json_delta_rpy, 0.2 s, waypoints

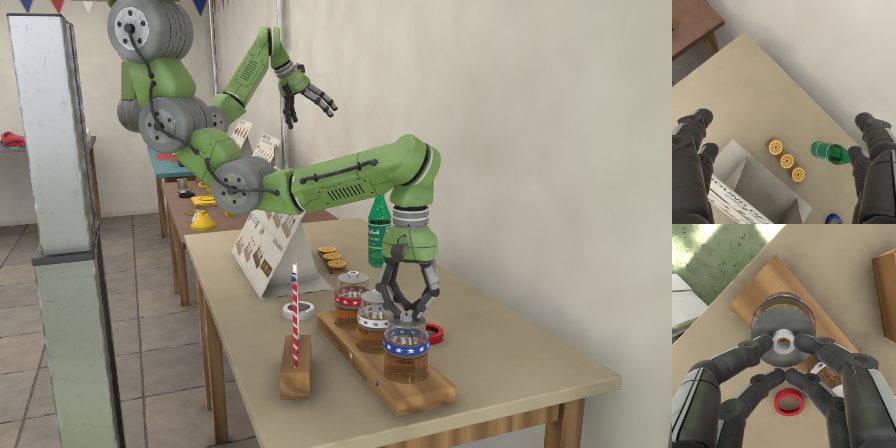R 457 -489 147, 0 0 -100, -77 63 0, 18, tips 19 -17 147, 18 17 147, -18 8 146, -18 -6 147. L 551 381 415, 51 13 -85, 63 -73 26, 126, tips 18 74 147, 18 -74 147, -18 -74 147, -18 74 147. Base. Camera 34 -1336 543, 31 92 -25, 94 -33 -1

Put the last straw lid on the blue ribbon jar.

{"right": {"position": {"x": -0.1, "y": 0.0, "z": -1.1}, "rotation": {"roll": 0.1, "pitch": 0.1, "yaw": 0.0}, "grip": 0.17, "thumb": {"thumb_x": 0.0, "thumb_y": -3.0, "thumb_z": -1.0}, "index": {"index_x": 0.0, "index_y": 1.4, "index_z": -0.1}, "middle": {"middle_x": 0.0, "middle_y": 1.4, "middle_z": -0.2}, "ring": {"ring_x": 0.0, "ring_y": -1.5, "ring_z": -0.2}}, "left": {"position": {"x": 0.2, "y": -0.3, "z": 0.0}, "rotation": {"roll": -0.1, "pitch": 0.1, "yaw": 0.0}}}
